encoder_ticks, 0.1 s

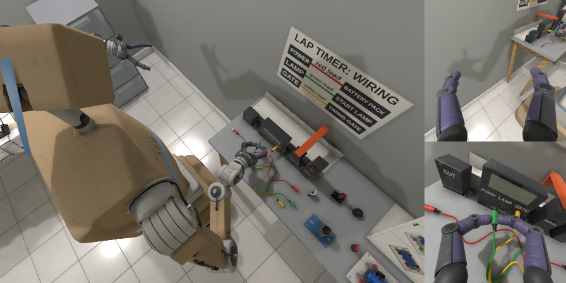R joints 0 31 -48 114 34 -38 91, 437 -203 65, 88 14 -45, 28 -92 27, 6, tips 0 -12 130, 0 10 130. L joints -33 45 55 108 -70 21 132, 325 443 197, 72 -56 -41, -60 -80 2, 126, tips 0 75 146, 0 -74 147. Torso joints 537. Base. Camera 126 -363 917, 18 34 -92, 76 -64 -9
2044,2402,1497,3346,2435,1611,3080,6,0,-12,130,0,10,130,1671,2563,2677,3282,1251,2286,3547,126,0,75,146,0,-74,147,537,0,0,2048

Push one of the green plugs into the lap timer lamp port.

2042,2268,1484,3262,2618,1654,2925,0,0,4,118,0,-15,113,1672,2563,2676,3281,1251,2287,3547,126,0,75,146,0,-74,147,537,0,0,2048
